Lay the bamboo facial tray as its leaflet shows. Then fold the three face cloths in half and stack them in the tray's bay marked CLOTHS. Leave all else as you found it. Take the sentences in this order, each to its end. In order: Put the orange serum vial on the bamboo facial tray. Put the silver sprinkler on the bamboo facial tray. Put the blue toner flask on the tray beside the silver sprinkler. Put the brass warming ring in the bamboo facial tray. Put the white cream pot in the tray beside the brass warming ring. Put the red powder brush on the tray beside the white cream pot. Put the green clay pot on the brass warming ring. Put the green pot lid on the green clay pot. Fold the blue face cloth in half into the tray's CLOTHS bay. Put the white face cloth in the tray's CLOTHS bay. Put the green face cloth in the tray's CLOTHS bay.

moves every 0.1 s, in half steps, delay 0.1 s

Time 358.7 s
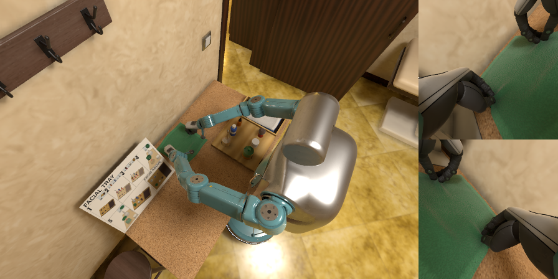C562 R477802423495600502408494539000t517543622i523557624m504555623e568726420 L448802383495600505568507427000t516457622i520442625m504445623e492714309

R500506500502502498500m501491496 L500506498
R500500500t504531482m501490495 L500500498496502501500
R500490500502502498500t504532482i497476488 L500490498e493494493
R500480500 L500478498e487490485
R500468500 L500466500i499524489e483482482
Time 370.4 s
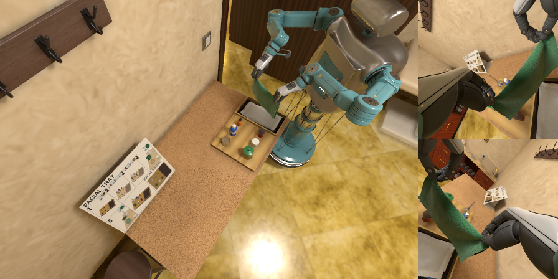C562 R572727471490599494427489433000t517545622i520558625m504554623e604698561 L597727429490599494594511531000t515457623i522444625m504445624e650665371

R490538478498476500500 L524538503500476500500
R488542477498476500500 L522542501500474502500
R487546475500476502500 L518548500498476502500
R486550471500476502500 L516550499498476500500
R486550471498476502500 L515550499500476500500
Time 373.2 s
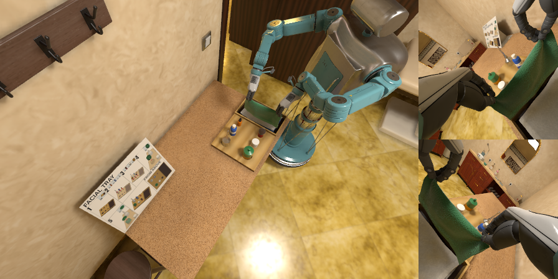C562 R565753456492599488463486408000t517546622i520558626m504553623e605709551 L606753429492599488571514569000t515457623i522444625m503445624e637682385

R496510499 L498512502
R494514499500500500500 L498516502
R493518496 L497518504
R491520496 L495522503
R493522496498500500500 L495524503498500500500
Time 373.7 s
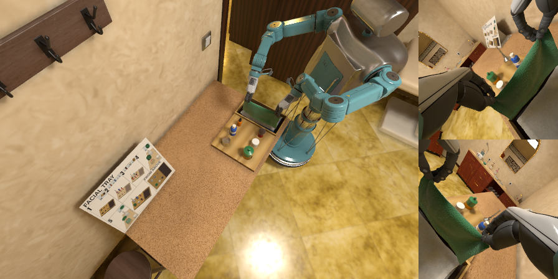C562 R563757455493599488463486408000t517546622i520558626m504553623e605711549 L605757430492599488571514569000t515457623i522444625m503445624e637685387

R494526499 L498526502
R498526500498500502500 L500526502
R502526502 L504526503500500502500
R505526505 L505526505e495512513
R506524509 L506524509498500502500
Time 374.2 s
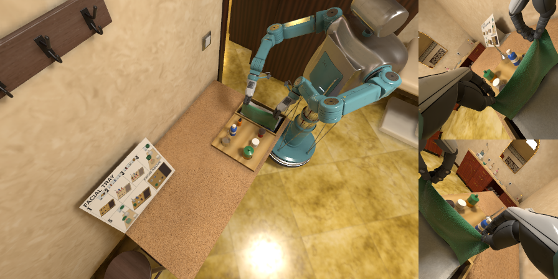C562 R563764455492599486463484408000t517546622i520558626m504553623e606714549 L605764430491599486571516568000t515457623i522444625m503445624e636689389

R507522514498500502500 L507522514
R509520516 L509522514
R511520517 L509520514
R511520515 L509520514
R511520517 L509518514498500502500
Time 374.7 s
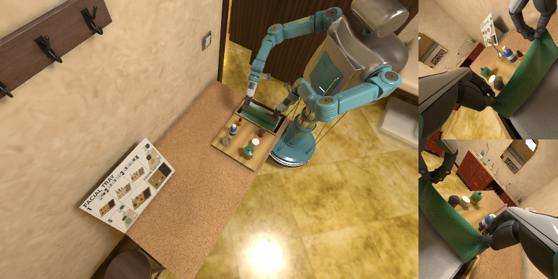C562 R565769459491599485463483409000t517546622i520558626m504553623e609717553 L608770434491599485571517568000t515457623i522444625m503445624e634694394

R511518517498500502500 L509518514
R509516514 L508514512
R508514512 L506512509
R507510507 L505510507
R505508505 L505508505500500502500
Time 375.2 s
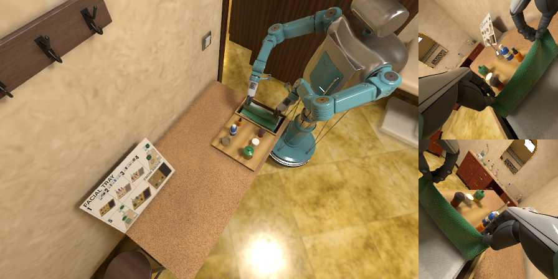C562 R568773463491598484463482409000t517546622i520558626m504553623e611719556 L609773437490598484571518568000t515457623i522444625m503445624e634698397

R503506505 L503506505
hold
L500500500498500500500
hold
R500500500498500502500
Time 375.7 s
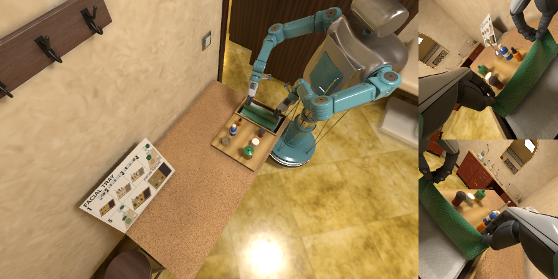C562 R568774463491598484463482409000t517546622i520558626m504553623e611720557 L610774437490598483571519568000t515457623i522444625m503445624e633699399

hold
R500500502500500500500
R500500500 L500500500
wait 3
R502500500
R502502502 L502502502
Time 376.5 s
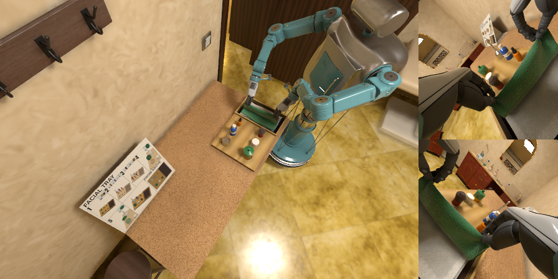C562 R568774463490598483463481409000t517546622i520558626m504553623e612720558 L610774437490598483571519568000t515457623i522444625m503445624e633699399

R503506505 L503504505
R505506507 L505506507
R505506507500500502500 L505508507
R505506507 L505508507
R507508507 L505506507500502502500
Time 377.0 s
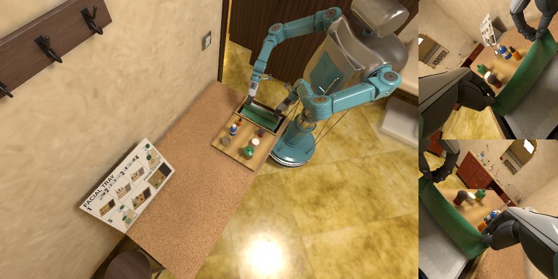C562 R569776465489598483463480409000t517546622i520558626m504553623e613721559 L611776439490598483571519568000t515457623i522444625m503445624e633701400

R506508509 L505506507
R504508509 L505508507
R505508507 L505508505
R505508505 L505508505
R507506507 L505508507e498502512
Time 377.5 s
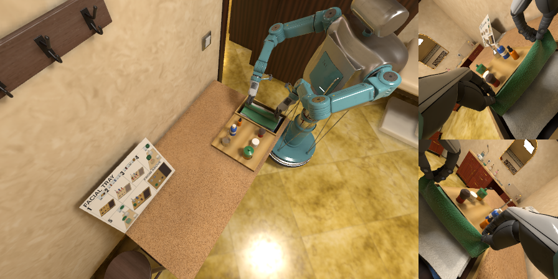C562 R571778467489598483463480409000t517546622i520558626m504553623e614722561 L612778441489598483571520567000t515457623i522444625m503445624e633703402

R507506507498500502500 L505506507
R504508509 L505506507
R504508509 L505508507498500502500
R505506507 L505508507
R505508507 L505506507
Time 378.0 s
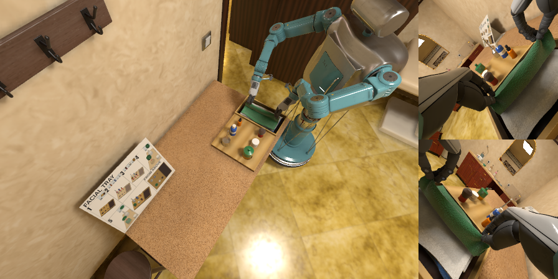C562 R572779469489598482463479409000t517546622i520558626m504553623e615723563 L613780442488598482571521567000t515457623i522444625m503445624e633704404

R505508507 L505506505
R507508507 L505506505
R507508507500500502500 L505506507
R505506507 L505508507
R505506507 L505508507
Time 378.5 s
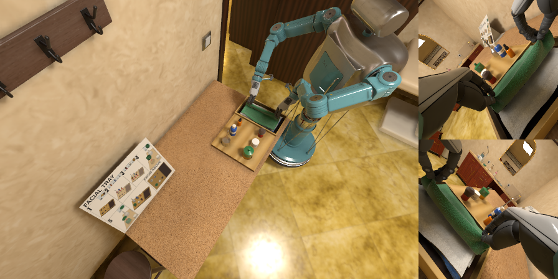C562 R574782471488598482464479409000t517546622i520558626m504553623e617724566 L615782444488598482571521567000t515457623i522444625m503445624e633706407

R505506507498500500500 L505506507498498502500
R505508507 L505506507
R506508509 L505508507
R506508509 L505508507
R505506507500500502500 L505506507
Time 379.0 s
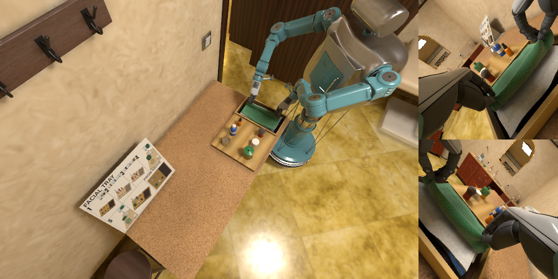C562 R575784473488597481463478410000t517546622i520558626m504553623e618724568 L616784446487597481571522567000t515457623i522444625m503445625e634709410

R505506507 L505506507500500502500
R505508507 L505506507
R507508507498500500500 L505508507
R507508507 L505508507
R504506509 L505508507498500500500
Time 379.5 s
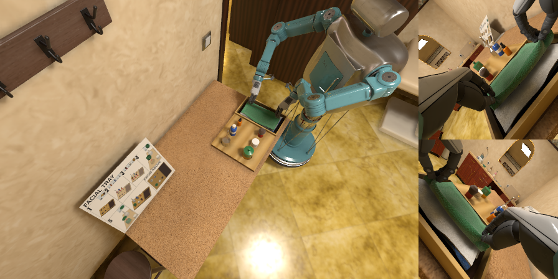C562 R577785475487597480464477410000t517546622i520558626m504553623e620725569 L617785448487597481570523567000t515457623i522444625m503445625e634710411

R502506509500500502500 L505506505
R504508509 L505506505500500502500e505516503
R505508507 L505506507500502502500e508522502
R505508507498500500500 L505508507e510522502
R503504505498500502500 L503506505498500502500e508518502
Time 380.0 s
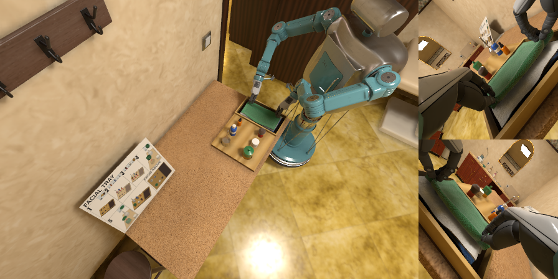C562 R578787477486597479464476410000t517546622i520558626m504553623e622726571 L619787450486597480571524566000t515457623i522444625m503445625e636715413

R503504505 L504504503e508516500
R502502502 Le507514495
hold
hold
hold
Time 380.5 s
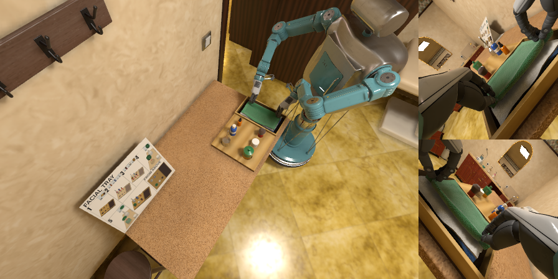C562 R578788478486597479464475410000t517546622i521558626m504553623e622726572 L619788450485597479570525566000t514457623i522444625m503445625e637718412

hold
Rt503527484i499475488m501493496 Lt505470483i498522489m501510495
Rt500511494i500488494m500501499 Lt503486493i498510495m501502498
Rt498489501i500504499m500512502 Lt501509500i499494499m501491500
Rt497479502i500511499m500516502 Lt501519501i501487500m501486501
Rt497476503i500512500m500517503 Lt501522502i501486501m500486501
Rt499483502i500509501m500508501 Lt500516502i501490501m500492501
Rt500494500m500502500 Lt500506500i500497500m500498500
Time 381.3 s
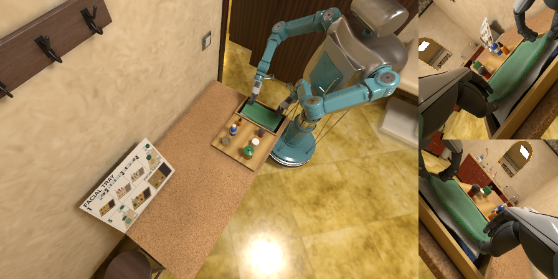C562 R578788478486597479464475410030t515524624i521570625m504570626e622726572 L619788450485597479570525566031t515476624i521430625m504430625e637718412

Ri500500501 Lt499500500
Rt500501500i500499500 Lt500499500
Lt500499500
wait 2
R500496500500500498500 L500496500502500498500
R500490500503500496500 L500490500505500497500
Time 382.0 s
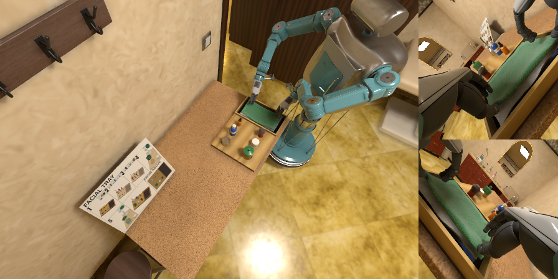C562 R578788478486597479464475410030t515524624i521569625m504570625e622726572 L619788450486597479570525567030t515476624i521430625m504430625e637717412

R500484500505500497500 L500484500505500497500
R498478498505500497500i500501500m500501500 L500478500505500497500t500501500m500499500
R496474497507500497500 L497474495505500495500
R495468493507500495500t500498500i500503500m500502500e481478492 L496470491507500495500t500502500i500498500m500498500
R492464488507500495500i500502500 L492464488507500495500t500502500
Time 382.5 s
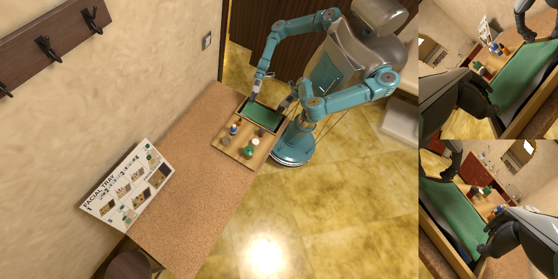C562 R578781477489598484463481409032t515524624i521570625m504571625e619722571 L619781449489598485571519568032t515477624i521430625m504429625e636713407

R489462485509500494500t500497500i500502500m500502500 L491460486507500493500t500503500i500497500m500498500
R491464486509500494500i500502500 L491464486509500494500m500498500
R490466488509500494500t500498500i500502500m500502500 L493468486509500494500t500502500i500498500m500498500
R492472490509500494500 L494474489507500493500
R494478491507500493500t500498500i500501500 L494478491507500493500t500501500i500499500m500499500
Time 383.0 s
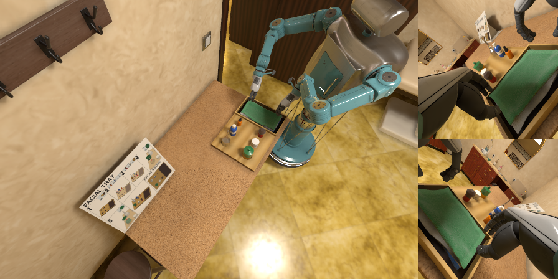C562 R575773475494599492462490408037t515521624i521573626m504573625e614718567 L617773446494599492572510569038t515480624i521427625m504427625e636708399

R495484493507500495500m500501500 L493484493507500495500m500499500
R497488495507500495500 L497488495507500495500
R498494498507500495500 L498494498507500495500
R498498498505500497500 L498498500505500497500
R498500500502500498500 L498500500504500499500
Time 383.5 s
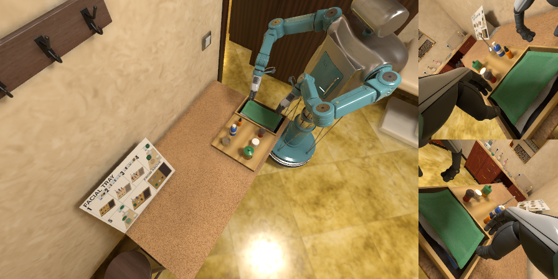C562 R575770473499600498462498408040t515519624i521574626m504574625e611715563 L616770445499600499572502569039t515480624i521426625m504426625e637705393

R500500500502500498500 L500500500502500498500
hold
hold
hold
R503492505500502500500t500497500i500503500m500503500 L500492498500502500500t500503500i500497500m500497500e495482497
R507484507500506500500t500498500m500502500 L501482494500506500500e493470493
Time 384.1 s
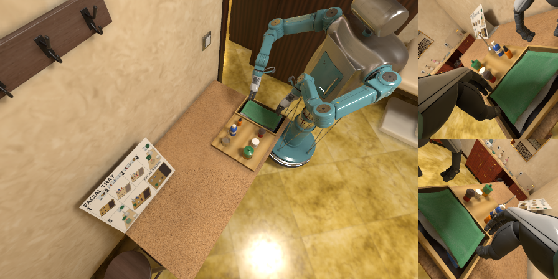C562 R575769473500600500462500408040t515519624i521574626m504574625e610715563 L616770445500600500573500569039t515480624i521426625m504426625e637703393

R508472512500512500500t500492500i500508500m500508500 L500472492500510500500t500509500i500492500m500492500e497466483
R511464517502516500500t500498500i500502500m500502500 L500464492500514498500t501503500i500498500m500498500
R514454519500520500500t501494500i500506500m500506500 L498454487500520500500t501507500i500494500m500494500
R518448522500524500500t501498500i500501500m500501500 L499448485500524500500t500502500i500498500m500499500
R524450523500526500500t500493500i500507500m500507500 L498450481500528500500t500507500i500493500m500493500
